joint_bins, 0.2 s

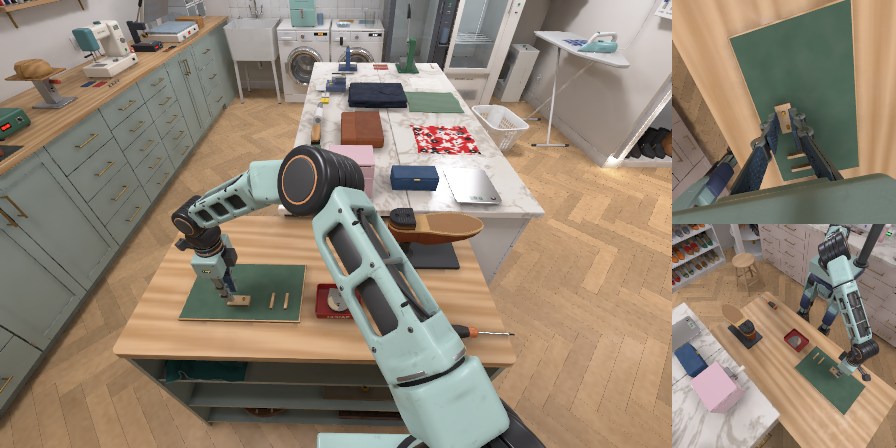R joints -25 65 38 73 -43 56 -19, 455 437 67, 0 0 -100, 100 -1 0, 20. Torso joints 445. Base. Camera 2 136 765, 72 1 -69, 2 -100 0

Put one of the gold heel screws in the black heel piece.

128 129 128 128 128 127 128 36 128 128 128 128
